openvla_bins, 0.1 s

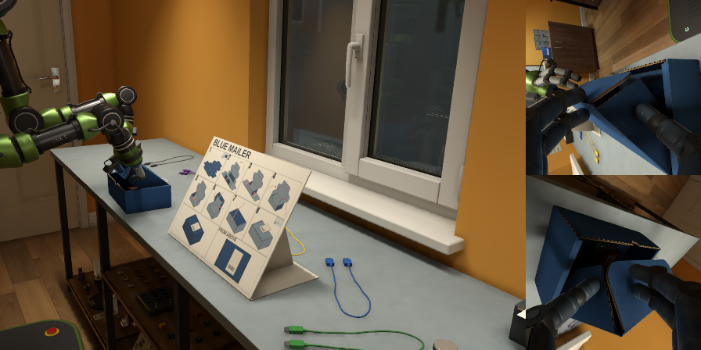R -411 -8 1456, -23 46 86, -80 -60 11, 31, tips 0 -23 145, 12 24 146, -12 26 147. L -481 -71 1621, 11 73 -68, -9 69 72, 50, tips 0 32 144, 12 -37 146, -12 -32 145. Base. Camera 533, 2 -96 -28

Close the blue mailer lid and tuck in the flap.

129 130 128 126 125 133 67 128 127 128 128 129 128 128 129 128 128 129 128 130 126 128 91 128 128 128 128 128 128 128 128 128 128 128 128
